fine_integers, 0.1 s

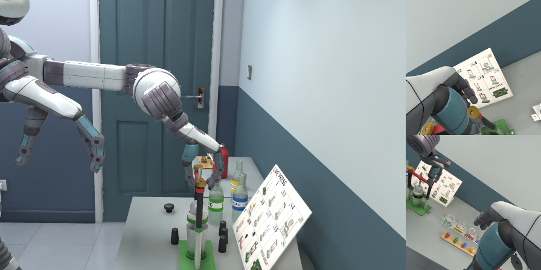R 432 -542 445, 0 0 -100, 100 0 0, 119, tips 21 -14 152, 30 130 154, 6 130 155. L 735 -242 292, -1 -2 -100, -98 -19 1, 33, tips 21 -31 153, 30 -85 154, 5 -85 155. Base. Camera 658 -1318 702, 7 97 -25, 100 -6 4
43203,-54234,44455,-22207,-22220,30,11900,2127,-1356,15191,2995,12957,15361,573,13025,15452,73470,-24176,29235,24101,-19828,99,3323,2149,-3145,15308,3023,-8487,15405,511,-8529,15491,0,0,0

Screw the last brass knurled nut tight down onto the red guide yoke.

43216,-54235,44475,-22206,-22222,-2,11900,2125,-1353,15192,2996,12954,15362,572,13023,15453,73628,-24128,29234,28238,-13738,35,3304,2136,-3160,15307,3024,-8466,15400,536,-8596,15488,-10,5,1
